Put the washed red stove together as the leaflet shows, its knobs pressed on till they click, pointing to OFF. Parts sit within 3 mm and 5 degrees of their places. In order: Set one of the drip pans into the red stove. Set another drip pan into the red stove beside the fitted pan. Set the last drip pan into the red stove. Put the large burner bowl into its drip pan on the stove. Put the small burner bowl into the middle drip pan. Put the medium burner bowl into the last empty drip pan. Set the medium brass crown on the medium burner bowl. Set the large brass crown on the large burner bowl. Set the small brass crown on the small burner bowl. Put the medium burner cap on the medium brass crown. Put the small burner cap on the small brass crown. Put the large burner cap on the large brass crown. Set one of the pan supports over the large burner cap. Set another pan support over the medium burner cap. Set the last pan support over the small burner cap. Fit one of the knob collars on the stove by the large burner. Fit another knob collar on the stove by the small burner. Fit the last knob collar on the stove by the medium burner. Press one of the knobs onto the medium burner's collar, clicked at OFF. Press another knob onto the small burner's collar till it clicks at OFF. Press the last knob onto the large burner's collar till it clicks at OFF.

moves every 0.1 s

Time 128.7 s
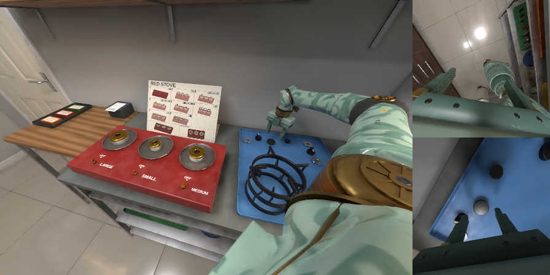C539 R592613387500600500562500421060e606540318 L388559224500600501576500565110e390516152 E459540

R500499500500500500500
R500499500
hold
hold
R500506500500500500492
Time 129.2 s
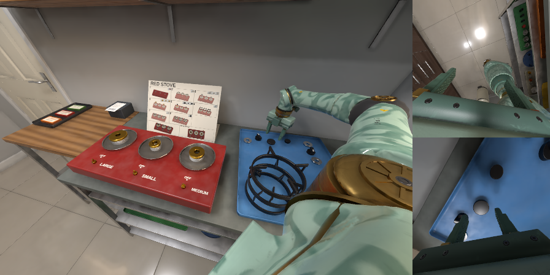C539 R592613387500600500562500421060e606540318 L388559224500600501576500565110e390516152 E459540

R501514500
R501519500
R501519501
R500517500
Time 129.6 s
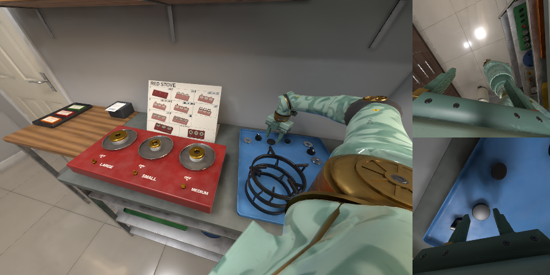C539 R593620387500600500562500421052e604541320 L388559224500600501576500565110e390516152 E459540

R500511500
R500505499
hold
R500500500
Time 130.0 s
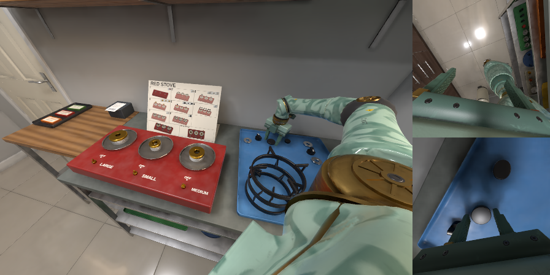C539 R592624387500600500562500421052e604542320 L388559224500600501576500565110e390516152 E459540

hold
hold
R500499500500500500460
R500499499500500500460
R500500499500500500460
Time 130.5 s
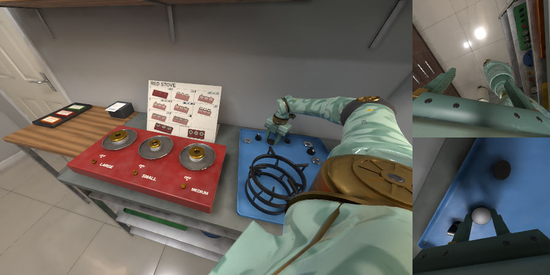C539 R592623387500600500562500421042e603542320 L388559224500600501576500565110e390516152 E459540

R500500500500500500490
R501498500500500500490
R500491500500500500490
R499482499
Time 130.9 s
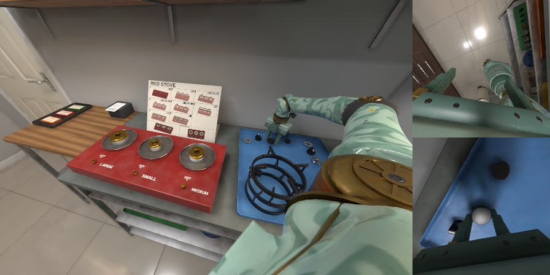C540 R592622387500600500562500421042e604542320 L388559224500600501576500565110e390516152 E459540

R492472496
R483468492
R469474486
R456483480500499500500
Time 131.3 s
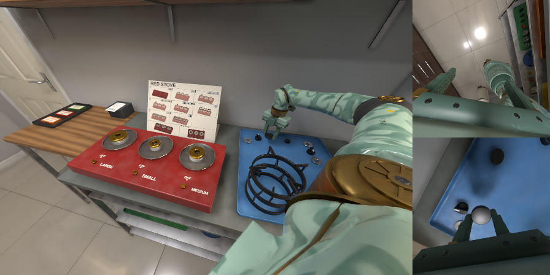C539 R583610383500600501562500421042e607540316 L388559224500600501576500565110e390516152 E459540

R450488478
R448489477499498500500
R448489477
R449489477499498501500
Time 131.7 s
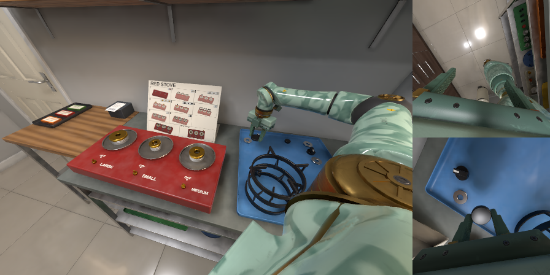C539 R561605373501600500563500423042e607539317 L388559224500600501576500565110e390516152 E459540

R449489477
R448489477
R448489477500499500500
R448489477500498500500
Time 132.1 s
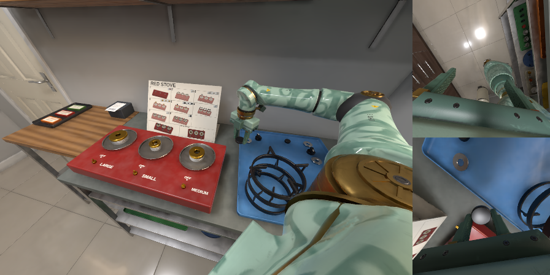C539 R539600364501600501565500424042e601540323 L388559224500600501576500565110e390516152 E459540

R448489477499498501500e475497520
R449489477499498501500e472493520
R449488477e468495520
R449489477500499500500e464497520
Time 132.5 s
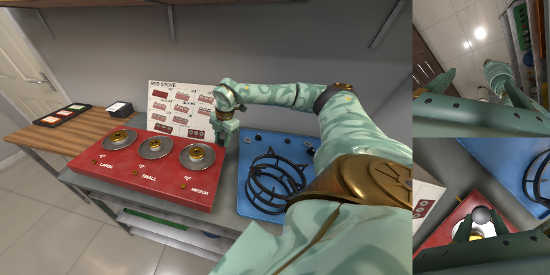C539 R517596354500600500566500425042e589538332 L388558224500600501576500565110e390516152 E459540

R450490477500498500500
R450489477
R451489478
R455491480499499501500
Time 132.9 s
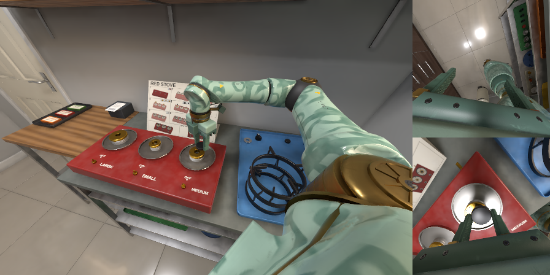C539 R499592346501600501568500426042e571536339 L388558224500600501576500565110e390516152 E459540

R465493484
R477495490
R489497495
hold
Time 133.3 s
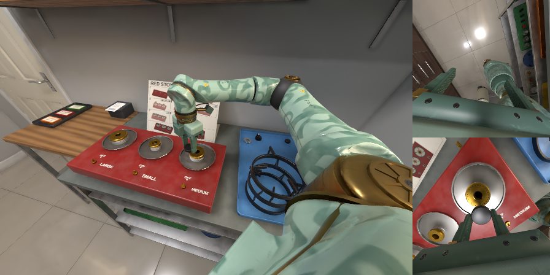C539 R488590341500600500568500427042e560536341 L388558224500600501576500565110e390516152 E459540

hold
hold
R507499507
R514501513
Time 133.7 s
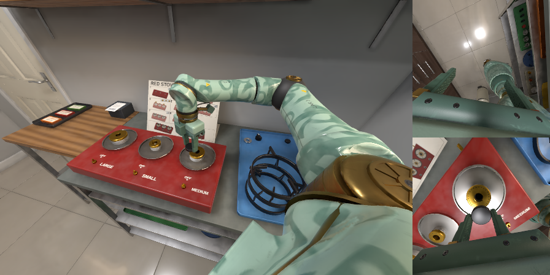C539 R490590343500600500568500427042e562536341 L388559224500600501576500565110e390516152 E459540

R516509514
R513517511
R507518506
R503515502
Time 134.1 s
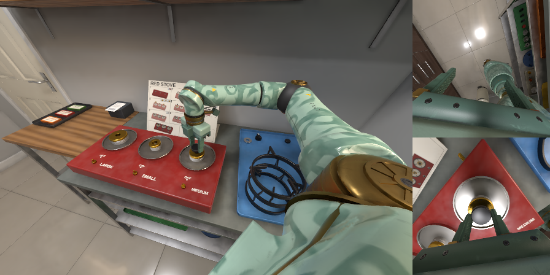C540 R494596347500600500568500427042e566538340 L388558224500600501576500565110e390516152 E459540

R501512500
R500510500
R500506500
hold
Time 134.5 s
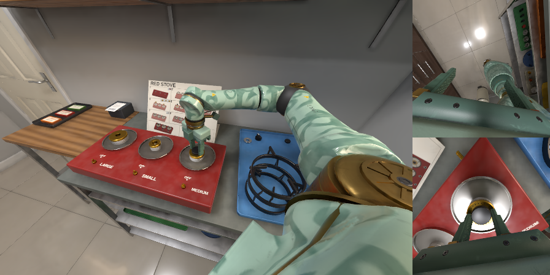C539 R494600347500600500568500427042e566540340 L388558224500600501576500565110e390516152 E459540

hold
R500501500500500500510
hold
hold
hold
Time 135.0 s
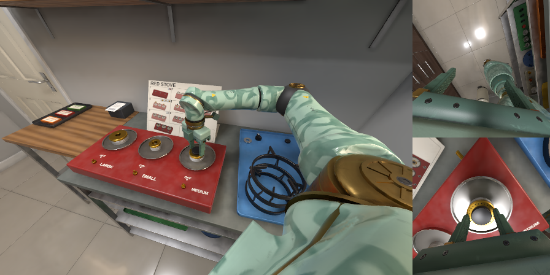C539 R494600347500600500568500427052e566541340 L388558224500600501576500565110e390516152 E459540

R501494499
R501485499
R506481501
R515482505
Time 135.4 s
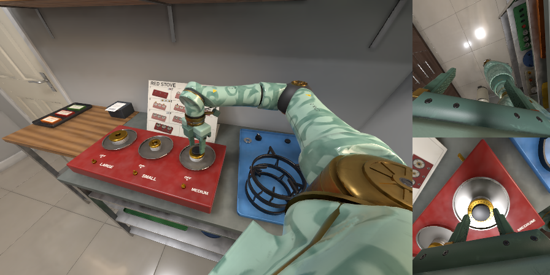C539 R495595347500600500568500427052e567539340 L388558224500600501576500565110e390516152 E459540

R528489510
R541500514
R550507516
R554509518500499500500
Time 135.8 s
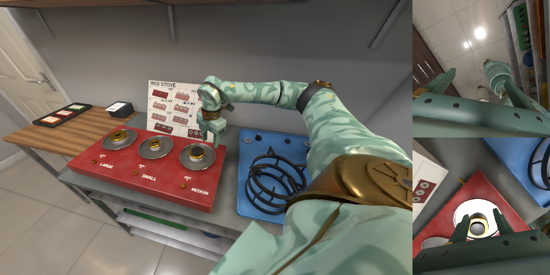C539 R510594353499600500568500427052e581538335 L388558224500600501576500565110e390516152 E459540

R554509518
R553509518
R554509518501500499500
R554509518501499499500
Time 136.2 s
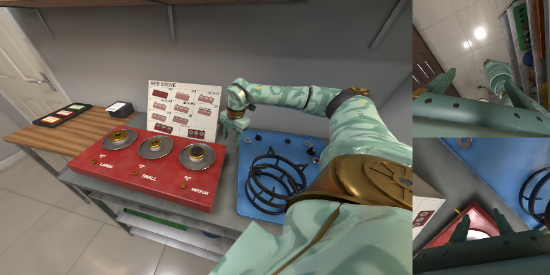C539 R533598360499600500569500428052e597539326 L388558224500600501576500565110e390516152 E459540

R554509518
R554509518
R554509518
R553509518500499499500
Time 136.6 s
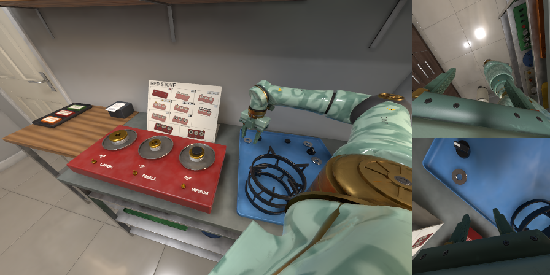C539 R556602368500600500570500428052e607539317 L388558224500600501576500565110e390516152 E459540

R553509518
R554509519e510502488 Le500499500
R553508518e507503491
R553508518501499500500
